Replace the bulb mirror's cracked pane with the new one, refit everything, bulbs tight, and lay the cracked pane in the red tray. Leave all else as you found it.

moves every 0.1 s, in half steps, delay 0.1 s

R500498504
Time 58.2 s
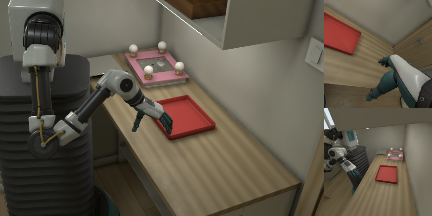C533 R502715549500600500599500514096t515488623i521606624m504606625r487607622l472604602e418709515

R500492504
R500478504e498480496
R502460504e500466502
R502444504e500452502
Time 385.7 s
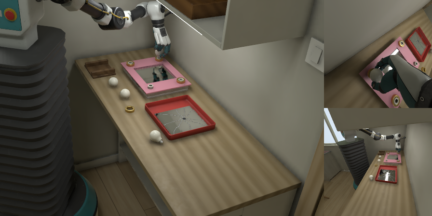C533 R510732740475592528562538431040t514520624i524576626m506575625r490541557l478540552e454668681

Rt501490500i500508500m500509500r500500502l501499502
Rt501493500i500505500m500506500r500499506l501499505
Ri500502500m500502500
R498496498500486500500i500499500
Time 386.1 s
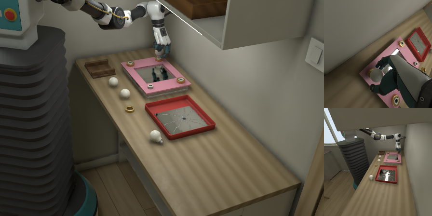C533 R509732740475593528562538431055t515512624i524582626m506582625r490540562l479539556e453668681

R500496500500446500500r500500502l500500503
R500496500500406498500r500500502l500500502
R500496502500384498500
R500496502500380500500r500500502l500500501
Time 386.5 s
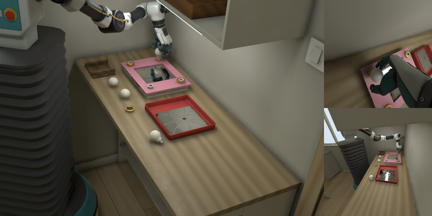C533 R509732740464593512588538470054t515512624i524581626m506582625r490540565l479539559e454672677

R498496504500380500500
R496496504500380500500
R496496504500380500500
R496496502500380500500
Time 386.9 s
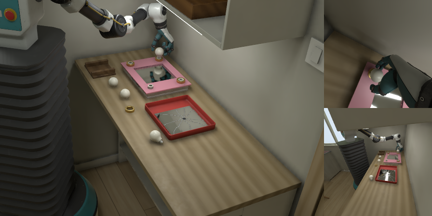C533 R509732740466593483582538542054t515512624i524581626m506582625r490540566l478539560e457674673

R494496501500380500500
R492496501500382500500
R492494501500386500500
R492496499500384500500
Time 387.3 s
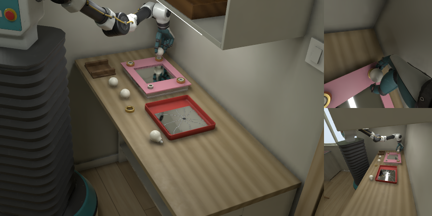C533 R509732740489592464528538588054t515512624i524581626m506582625r490540566l478539560e459670674

R492496497502388500500
R492496495502390500500t500504500i500496500m500496500
R494494495502424500500t500512500i500488500m500488500
R494494497500464500500t500512500i500488500m500488500
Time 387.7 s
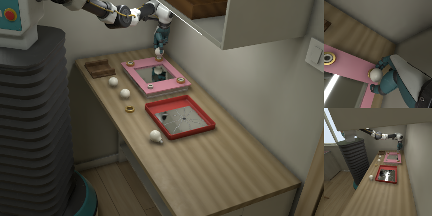C533 R510732740514593465467537587046t515516624i524577626m506577625r490540566l478539560e461663680

Rt500510500i500494500m500495500
R498494496500504500500t500499500i499497499m500498499
R498496496500536500500t501510498i499493498m500494498r500501498l501500499
R500496496500574500500t502519495i498487497m500489496r500500497l501500497
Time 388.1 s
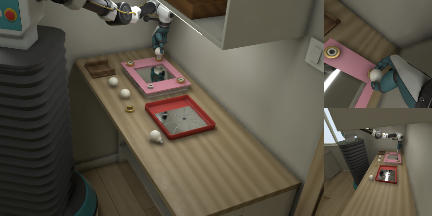C533 R509732740512593465469537587037t515521624i524573626m506573625r490540566l479539559e460663680

R502494496500602498500t503525493i498485497m500487496
R504494496500612498500r500500497
R503494494500616498500i498484496m499486495r500500497l501500497
R503494494500614498500
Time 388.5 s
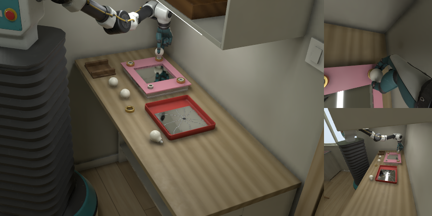C533 R510732740486593465534538586035t515523624i524572626m506573625r491540562l479539556e459671674

R501494494500616498500r500500497
R501494492500618500500r499500497l500500498
R501494492502620500500
R499494492500622498500
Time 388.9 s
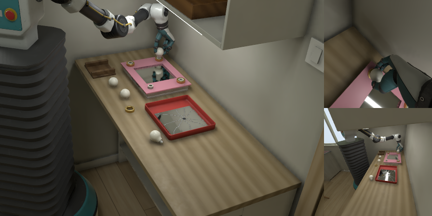C533 R510732740465593485584538538034t515523624i524572626m506572625r490540559l479539553e457674672

R497494492500622498500m500486496r500501498l500501499
R497494492500622498500
R495494491500622500500
R493494493500622500500t502524493r500502499l500501499
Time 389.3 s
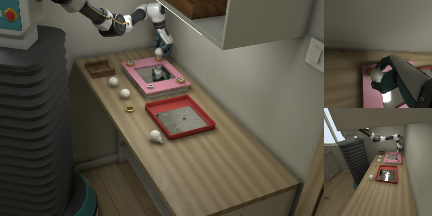C533 R510732740465593514586538465034t515522624i524572626m506572625r490540557l479540552e454672677

R492494495500600500500t501514497i499491498m500493498r500501500
R494494495500558498500t500501500i500499500m500499500r500499500l500500501
R496494498t500498500i500502500m500502500l500499501
R496494498500500500500t501496500i500504500m500504500r500499500
